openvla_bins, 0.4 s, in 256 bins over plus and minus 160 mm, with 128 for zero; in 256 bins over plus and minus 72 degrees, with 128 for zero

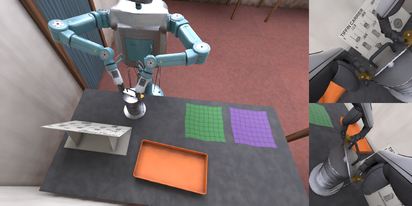R -214 -96 910, -1 51 86, 38 80 -46, 16, tips 17 31 124, 21 62 125, 4 62 124. L -82 -46 881, -1 51 86, 43 -77 47, 19, tips 15 -29 124, 21 -62 125, 4 -63 125. Base. Camera 965, 2 -51 -86

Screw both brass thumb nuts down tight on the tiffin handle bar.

128 128 128 127 147 160 1 128 128 128 128 128 128 128 128 128 128 128 128 128 128 128 5 129 119 124 128 135 125 128 132 126 128 128 128
